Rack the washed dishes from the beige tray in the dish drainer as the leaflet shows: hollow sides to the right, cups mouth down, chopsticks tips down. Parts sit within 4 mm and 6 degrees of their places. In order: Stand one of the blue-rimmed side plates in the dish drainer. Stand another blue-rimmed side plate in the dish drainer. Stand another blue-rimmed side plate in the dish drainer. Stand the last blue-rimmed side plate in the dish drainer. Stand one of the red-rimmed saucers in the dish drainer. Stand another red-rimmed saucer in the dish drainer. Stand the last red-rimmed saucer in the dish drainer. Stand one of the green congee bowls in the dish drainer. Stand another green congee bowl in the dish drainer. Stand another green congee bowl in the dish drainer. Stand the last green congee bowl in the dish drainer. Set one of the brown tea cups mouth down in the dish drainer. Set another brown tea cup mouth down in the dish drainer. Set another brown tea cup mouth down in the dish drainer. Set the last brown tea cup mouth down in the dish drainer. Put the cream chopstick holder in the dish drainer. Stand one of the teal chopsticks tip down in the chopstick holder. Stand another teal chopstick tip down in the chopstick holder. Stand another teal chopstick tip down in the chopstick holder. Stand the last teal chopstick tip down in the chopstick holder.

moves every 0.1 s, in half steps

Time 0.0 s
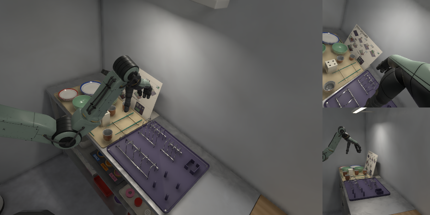C539 R493641429500600500542500591115t519487648i527625649m505626650r484626645e434649377

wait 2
Ri501500500m501500500r500488501
Ri502500500m502500500r500451492
Ri503500500m502500500r502430465
Rm502500500r503440438
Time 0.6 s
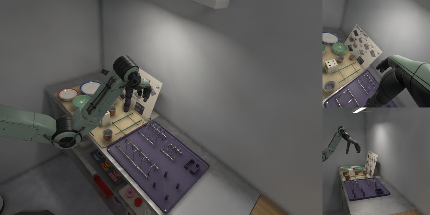C539 R493641428500600500542500591115t519487648i529625649m507626650r483576636e434649377

Rr504472445
hold
Rr500500491
hold
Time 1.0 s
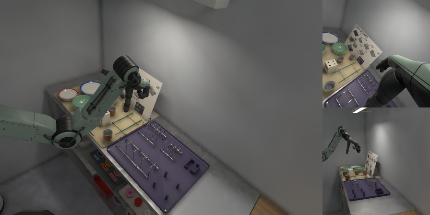C539 R493641428500600500542500591115t519487647i530625649m508626650r487548581e434649377

R500494500
R500480500e500482500
R500464500e500464500
R498454499e500456500
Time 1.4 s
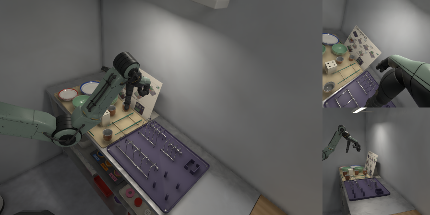C539 R493636429500600500542500591115t519487647i530625649m508626650r487548580e434645377

R498452499e502454501
R500452500e502454501
R500460500e500460500
R500476500e495472497
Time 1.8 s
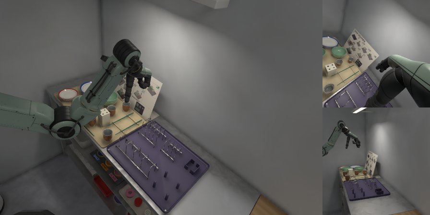C539 R493626428500600500542500591115t519487647i530625649m508626650r487548580e435635377

hold
hold
hold
hold
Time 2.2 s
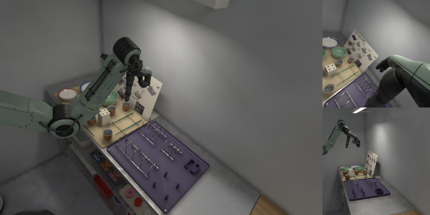C539 R493625428500600500542500591115t519487647i530625649m508626650r487548580e434633377

hold
B500500499
B501500493
B503500483
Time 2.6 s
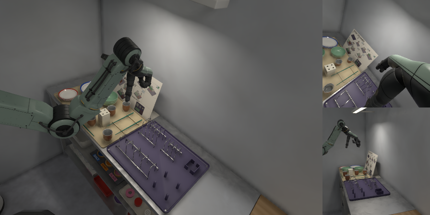C539 R494625427500600500543500590115t519487647i530625649m508626650r487548580e434633377

B505500473
R503500499 B506500465
B507500458
R501500498 B508500451
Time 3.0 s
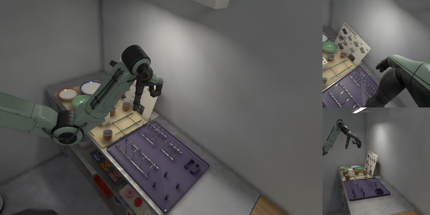C539 R506625411500600500553500585115t519487647i530625649m508626650r487548580e440633370

R501500498 B509500445
R501500498 B509499441
R501500498 B510499438
B511499437
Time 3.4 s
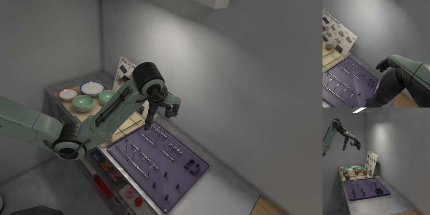C539 R522625383500600500568500573115t519487647i530625649m508626650r487548580e449633355

B511499438
B510499439
B509499443
B508499448
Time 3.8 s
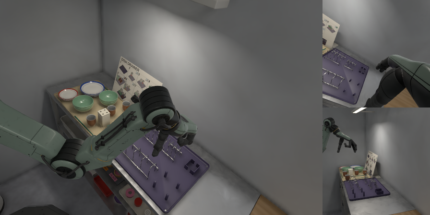C539 R532625354500600500580500560115t519487647i530625649m508626650r487548580e455633339

B508499453
B507500460
B505500469
R498500504 B504500477
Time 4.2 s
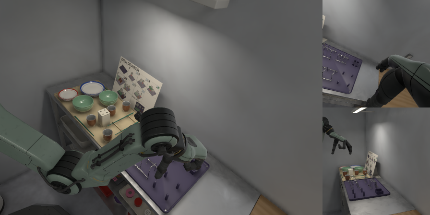C539 R535625335500600500587500550115t519487647i530625649m508626650r487548580e457633328

R498498504 B502500486
R500498504 B502500497
B509500508
B522500519
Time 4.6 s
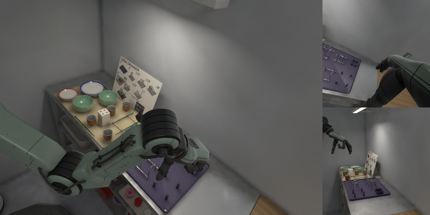C539 R537624336501600501587499550115t519487647i530625649m508626650r487548580e459633328

B535501529
B544501537
R507506510 B549502540
B549502541
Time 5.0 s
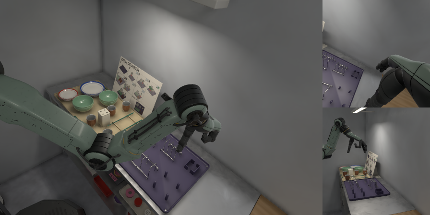C539 R554625369500600500580500560115t519487647i530625649m508626650r487548580e475633348

B546502537
B538501530
B527501521
B513500511
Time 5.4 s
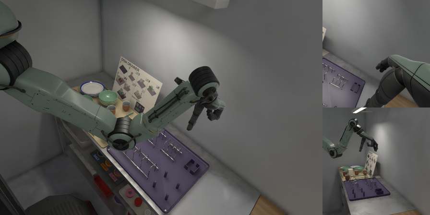C539 R563626394500600500575500566115t519487647i530625649m508626650r487548580e488633369

R495494491
hold
hold
hold
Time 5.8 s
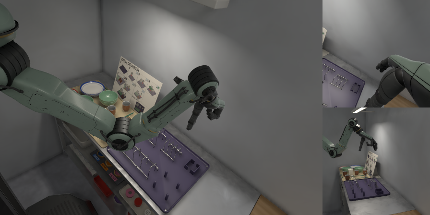C539 R562624392500600500575500566115t519487647i530625649m508626650r487548580e488633369

hold
hold
hold
hold
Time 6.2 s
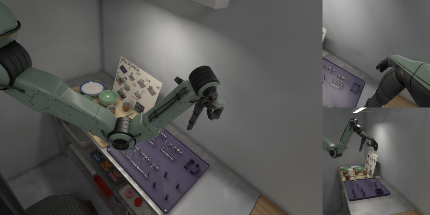C539 R562625392500600500575500566115t519487647i530625649m508626650r487548580e488633369

R500500500
Re496498500
hold
R498502499e491494500
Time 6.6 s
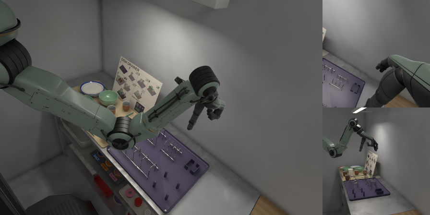C539 R563625392500600500575500566115t519487647i530625649m508626650r487548580e488633369

Re488492501
Re487488500
Re485488500
Re484486501
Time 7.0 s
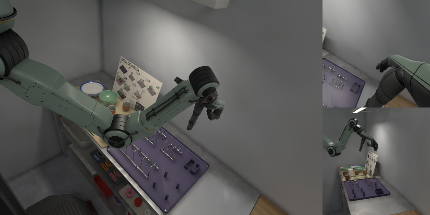C539 R563625392500600500575500566115t519487647i530625649m508626650r487548580e485630369

Re482486501
Re482484501
Re482482501
Re482482501
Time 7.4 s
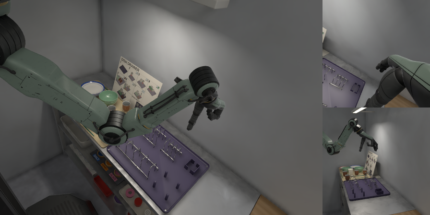C539 R563625392500600500575500566115t519487647i530625649m508626650r487548580e481627369

Re482482501
Re482482501
Re482480501
Re484480501
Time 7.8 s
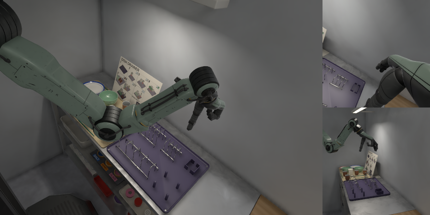C539 R563625392500600500575500566115t519487647i530625649m508626650r487548580e477622370

R500498500e487484500
Re491488500
Re493490501
hold
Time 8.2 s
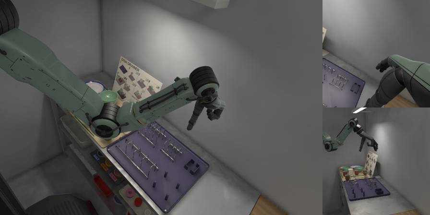C539 R563625392500600500575500566115t519487647i530625649m508626650r487548580e475619370

R499498502e496494500
hold
R500498500
hold
hold
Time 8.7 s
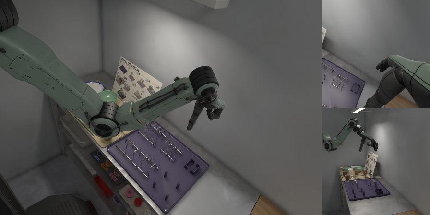C539 R563625392500600500575500566115t519487647i530625649m508626650r487548580e474619370

R482508514500498500500t500501501i500498501m500499500
R463516531501498498500t500505501i500495501m500498500r500500499
R447524548503496499500t500518504i500489503m500491501r500501497
R435530558503494499500t500503501i500497500m500498500r500501500
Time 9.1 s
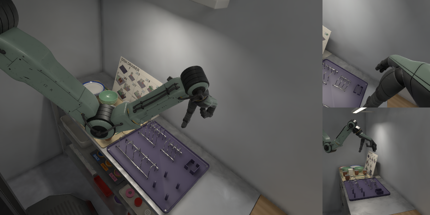C539 R556628399501600501574499567109t519493649i530619651m508623650r487548579e468624372

R430532560503494499500t500501500i500498499m500496500r500500501
R427532561503494499500t500499498i500499498m500496499
R422534568503494499500t500506499i500497500m500491500
R417536574503494499500t500508499i500495500m500495500
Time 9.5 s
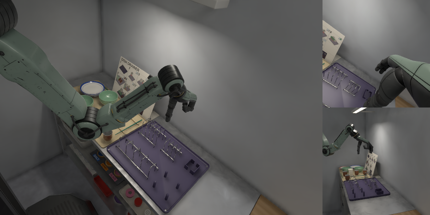C539 R539636413503600503571496570098t520498649i530616650m508616650r487548580e454634378

R411536578503492499500t500504500i500494500m500495500
R410536580503492499500t500504500i500495500m500494500
R411536578504494500500t500505500i500494500m500491500
R412536576504494500500t500506500i500494500m500490500
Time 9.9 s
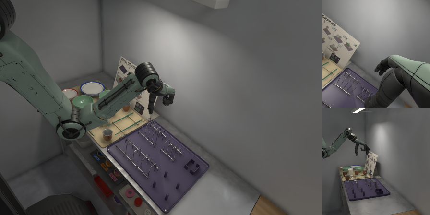C539 R519644430504600505567494574084t520504649i530609650m508608650r487548580e436642382

R412534576504492500500t500508500i500492500m500489500
R412534576503492499500t500509500i500491500m500495500
R411534578503494499500t500511500i500489500m500495500
R411536578504494500500t500510500i500489500m500494500
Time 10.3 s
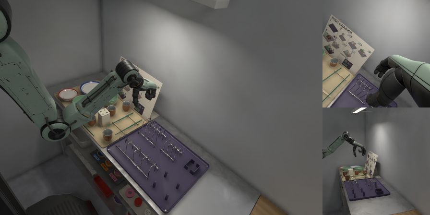C539 R499651448505600507563492577064t520515649i530597650m508598650r487548580e420646382

R412536576505492498500t500510500i501494500m500491500
R412536576505492498500t500508500i500495500m500494500
R412536576504494500500t500508500i500495500m500495500
R414538577504494500500t500503500i500495500m500495500
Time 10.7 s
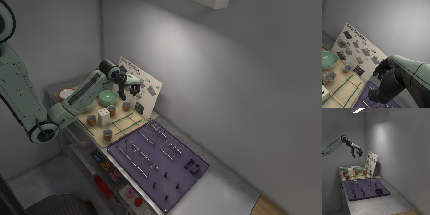C539 R479659465506599509559489580044t520526649i530589650m508590650r487548580e409648379

R414538577504492497500t500503500i500495500m500495500
R414540577504492497500t500503500i500495500m500495500
R414542577504494500500t500504500i500495500m500495500
R414542577504494500500t500507498i500496499m500496499r500500499
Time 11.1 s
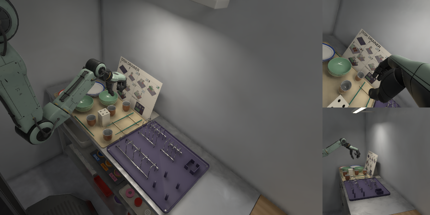C539 R460668482507599511555487582034t520530649i531582650m508583650r487548580e405648378

R414544577504492500500t501517496i499492498m500492497r500500497
R414546575504492500500t499500500i500499500m500499500r499500500
R416546576505494498500t500504500i500497500m500497500r500500499
R416548576505494498500t499491502i501503501m500503502r500500502
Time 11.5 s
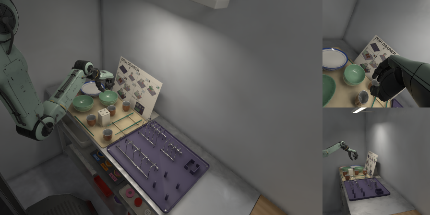C539 R441679499508599514550484585023t520537648i530578649m508579649r486548579e405648382

R417550574504494500500t500495501
R421552571504494500500
R431546563504494500500
R442540553504494500500i500501500
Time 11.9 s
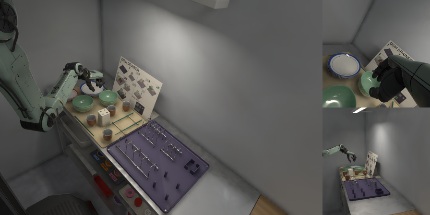C539 R423690514509598516546481587029t519532649i531580650m508581650r487548580e403646391

R451534543
R457534540502496501500
R449542549503494499500
R435552558503494499500
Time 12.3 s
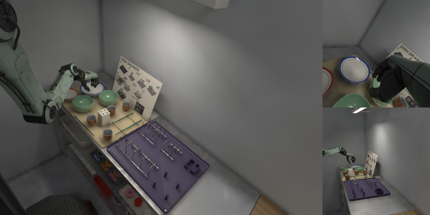C539 R411698524509598518543480588030t519532649i531581650m508581650r487548580e401644399

R433556559503496499500
R440552554503496499500
R457538540503496499500
R473524525
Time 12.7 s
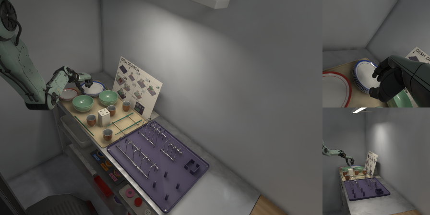C539 R398710536510598520540478589030t519532649i531581650m508581650r487548580e396639413

R489510510502498501500
hold
hold
hold
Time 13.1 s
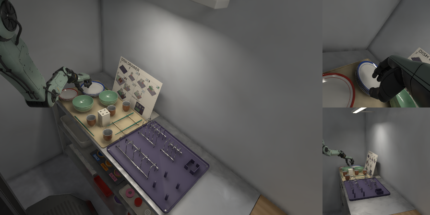C539 R397711537509597520539477589030t519532649i531581650m508581650r487548580e396638414

R500520500
R500538500500502500500
R501540498
R500536500500502500500
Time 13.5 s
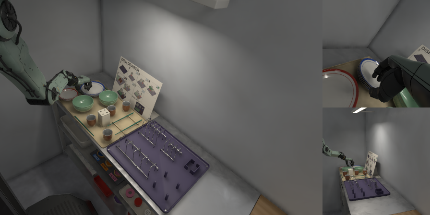C539 R397717537510597520540478589030t519532649i531581650m508581650r487548580e395637417

R501528503
R502514505
R503504504
hold
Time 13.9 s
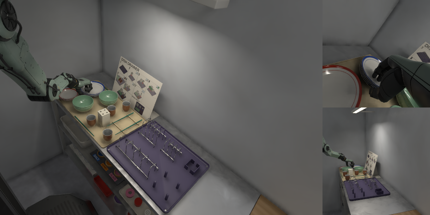C539 R397721538510597520540478589030t519532649i531581650m508581650r487548580e395635420

R500500500
Rt500502500i500499500m500498500
Rt500505500i500496500m500495500
Rm500495500
Rt500504500i500495500m500494500
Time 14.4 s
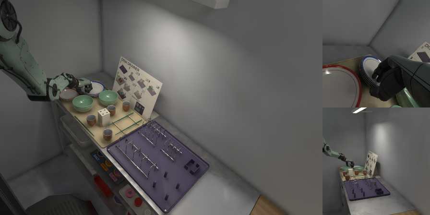C539 R397722538510597520540478589022t520536649i531578650m508577650r487548580e395635421

Rt500504500i500495500m500499500
Rt500504500i500495500
Rt500504500i500495500
Rt499500500i499500500m500499499
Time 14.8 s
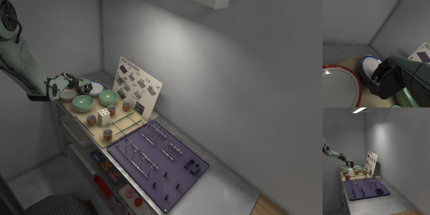C539 R397721538510597520540478589016t520539649i531573650m508576650r487548580e395635421

Rt500504499i499498499m500496499r500500499
Rt501510497i499496498m500494498r500500497
Rt502516494i499492497m500492497r500500496
Rt502517494
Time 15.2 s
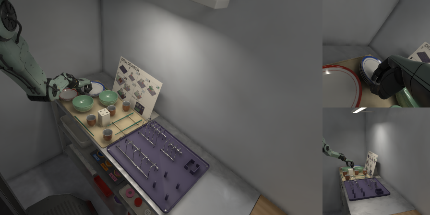C539 R397721537510597520540477589012t520541648i530571649m508573649r487548577e395635420

Rm500492497r500500497
Rr500500497
Rr500500497
Rt501516495r500501497
